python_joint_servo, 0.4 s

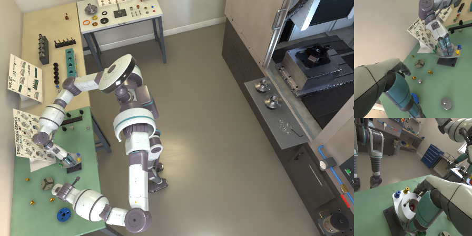R joints 70 30 -78 91 103 -75 -69, 552 25 101, -5 -1 -100, -56 83 2, 86, tips 21 9 154, 29 117 157, 6 114 155. L joints 41 77 -45 122 71 -51 8, 542 328 195, 1 0 -100, -82 57 -1, 85, tips 21 14 152, 22 -129 153, 8 -55 93. Torso joints 568. Base. Camera -76 993 1805, -11 -52 -84, -96 28 -5
right.servo_j([1.221, 0.521, -1.370, 1.594, 1.797, -1.309, -1.207])
right.gripper.move(0.086)
right.move_thumb(0.021, 0.009, 0.154)
right.move_index(0.029, 0.117, 0.157)
right.move_middle(0.006, 0.114, 0.155)
left.servo_j([0.723, 1.343, -0.784, 2.129, 1.232, -0.883, 0.141])
left.gripper.move(0.085)
left.move_thumb(0.021, 0.014, 0.152)
left.move_index(0.022, -0.129, 0.153)
left.move_middle(0.008, -0.055, 0.093)
torso.move(0.568)
base.move(0.000, 0.000, 0.000)

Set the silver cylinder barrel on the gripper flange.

right.servo_j([1.221, 0.521, -1.370, 1.594, 1.795, -1.310, -1.206])
right.gripper.move(0.072)
right.move_thumb(0.021, 0.011, 0.154)
right.move_middle(0.006, 0.112, 0.155)
left.servo_j([0.676, 1.349, -0.802, 2.141, 1.169, -0.836, 0.183])
left.gripper.move(0.075)
left.move_thumb(0.021, 0.008, 0.153)
left.move_index(0.022, -0.116, 0.154)
left.move_middle(0.008, -0.054, 0.093)
